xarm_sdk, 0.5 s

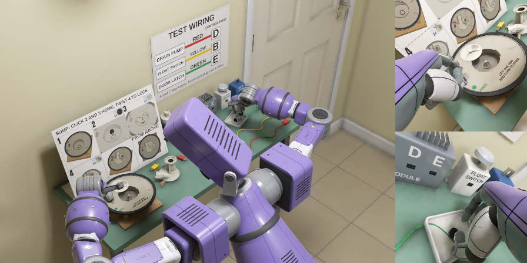R 553 -482 25, 3 -2 -100, 87 -50 4, 9, tips 17 30 107, 18 64 108, 6 43 74, -10 40 66. L 428 261 113, -14 -13 -98, -90 42 7, 0, tips 32 -78 94, 29 -110 121, 5 -40 64, -10 -37 58. Base. Camera -588 797 1337, 57 -52 -63, -68 -73 -1
right.set_servo_cartesian([553.5, -482.0, 24.7, 177.8, -0.1, 60.1])
right.set_gripper_position(80)
right.move_thumb(17.4, 29.5, 106.6)
right.move_index(17.7, 63.8, 107.7)
right.move_middle(6.0, 43.3, 74.5)
right.move_ring(-10.0, 40.0, 66.2)
left.set_servo_cartesian([427.9, 261.1, 113.2, 175.8, -9.9, -114.2])
left.set_gripper_position(0)
left.move_thumb(32.4, -78.0, 94.2)
left.move_index(29.0, -110.0, 121.4)
left.move_middle(5.2, -40.0, 64.1)
left.move_ring(-10.1, -37.4, 58.3)
base.move(0.0, 0.0, 0.0)

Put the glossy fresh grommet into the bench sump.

right.set_servo_cartesian([553.4, -482.1, 20.6, 177.8, -0.1, 60.1])
right.set_gripper_position(81)
right.move_thumb(17.4, 29.3, 106.6)
right.move_index(17.5, 64.0, 107.8)
right.move_middle(5.8, 43.4, 74.8)
right.move_ring(-10.0, 40.3, 66.7)
left.set_servo_cartesian([427.9, 261.1, 113.3, 175.8, -9.9, -114.2])
left.move_thumb(32.3, -78.0, 94.1)
left.move_index(29.1, -110.3, 120.9)
left.move_middle(5.2, -40.0, 64.2)
left.move_ring(-10.0, -37.2, 58.9)
